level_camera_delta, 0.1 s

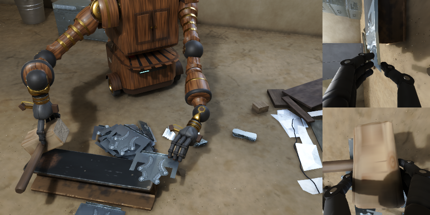R -467 781 957, -2 100 -9, 5 9 99, 91, tips 0 -54 145, 23 55 147, 0 54 147, -23 56 147. L 41 869 896, -49 34 -80, 18 94 29, 14, tips 0 18 145, 23 -13 147, 0 -14 147, -23 -13 147. Camera 1004, -1 57 82, 100 2 0

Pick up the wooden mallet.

R497487499500500480486t500532497i500477500m500478500r500479500 L500499500500500500491t500495500i500505500m500505500r500505500
